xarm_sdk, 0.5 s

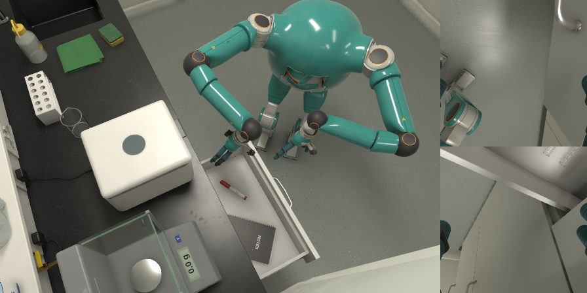R 541 -221 233, -3 -38 -92, 98 -21 6, 123, tips 0 -70 146, 12 70 147, -12 70 147. L 423 39 133, 16 -16 -97, 65 -72 23, 126, tips 0 75 145, 12 -74 147, -12 -74 147. Camera 1061 -69 1398, -41 -13 -90, -32 95 1
right.set_servo_cartesian([540.7, -221.2, 232.6, 176.6, 22.5, 76.8])
right.set_gripper_position(829)
right.move_thumb(0.0, -70.4, 146.0)
right.move_index(11.5, 69.6, 147.0)
right.move_middle(-11.5, 69.9, 146.8)
left.set_servo_cartesian([422.6, 39.3, 132.6, 166.7, -0.8, 42.3])
left.set_gripper_position(850)
left.move_thumb(0.0, 75.1, 145.4)
left.move_index(11.5, -74.1, 146.5)
left.move_middle(-11.5, -74.1, 146.5)

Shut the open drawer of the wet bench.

right.set_servo_cartesian([502.7, -263.4, 309.2, 177.0, 22.6, 76.8])
right.set_gripper_position(850)
right.move_thumb(0.0, -74.8, 145.3)
right.move_index(11.5, 73.8, 147.0)
right.move_middle(-11.5, 74.1, 146.7)
left.set_servo_cartesian([439.8, 22.2, 67.0, 164.8, -0.9, 44.8])
